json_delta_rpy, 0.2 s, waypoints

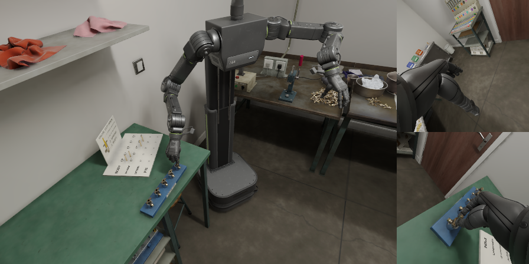R 309 -489 85, 0 0 -100, 76 -65 0, 0, tips 13 30 105, 14 47 106, 6 36 62, -8 34 55, -18 32 50. L 524 221 316, 0 0 -100, -100 0 0, 81, tips 13 10 103, 18 -89 104, 3 -90 105, -11 -90 102, -24 -88 86. Base. Camera 1047 -675 880, -71 30 -64, 44 90 -6

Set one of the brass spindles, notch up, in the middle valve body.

{"right": {"position": {"x": -0.5, "y": -0.7, "z": 0.0}, "thumb": {"thumb_x": 0.8, "thumb_y": 6.2, "thumb_z": -3.0}, "index": {"index_x": 0.8, "index_y": -6.4, "index_z": -2.6}, "middle": {"middle_x": 0.0, "middle_y": 0.0, "middle_z": -2.5}, "ring": {"ring_x": 0.0, "ring_y": 0.0, "ring_z": -2.0}, "little": {"little_x": 0.0, "little_y": 1.0, "little_z": -1.5}}, "left": {"position": {"x": 0.2, "y": -0.2, "z": 0.0}}, "base": {"forward": 0.0, "left": 0.1, "turn_left": 0.0}}
